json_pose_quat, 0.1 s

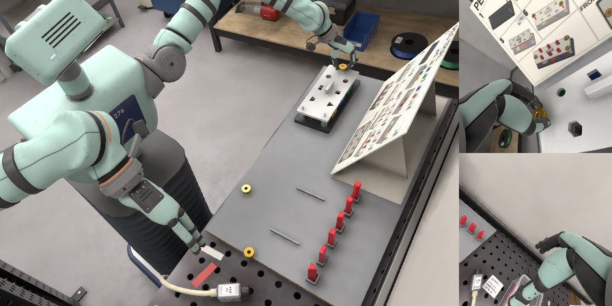R 525 -111 367, 0 0 -100, 100 0 0, 81, tips 13 -10 103, 18 89 104, 3 89 105. L 399 671 82, 0 0 -100, -90 -44 0, 18, tips 14 -24 104, 18 -54 104, 3 -55 105. Base. Camera 823 -190 866, -51 38 -78, 75 64 -18
{"right": {"position": [0.525, -0.111, 0.367], "rotation": [0.001, 0.707, 0.707, 0.000], "gripper": 0.081, "thumb": [0.013, -0.010, 0.103], "index": [0.018, 0.089, 0.104], "middle": [0.003, 0.089, 0.105]}, "left": {"position": [0.399, 0.671, 0.082], "rotation": [0.002, -0.848, 0.531, 0.000], "gripper": 0.018, "thumb": [0.014, -0.024, 0.104], "index": [0.018, -0.054, 0.104], "middle": [0.003, -0.055, 0.105]}, "base": [0.000, 0.000, 0.000]}

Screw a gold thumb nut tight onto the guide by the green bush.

{"right": {"position": [0.525, -0.110, 0.367]}, "left": {"position": [0.399, 0.672, 0.082], "rotation": [0.001, -0.850, 0.527, 0.001], "gripper": 0.019, "thumb": [0.014, -0.023, 0.104], "index": [0.018, -0.054, 0.105], "middle": [0.003, -0.056, 0.105]}}
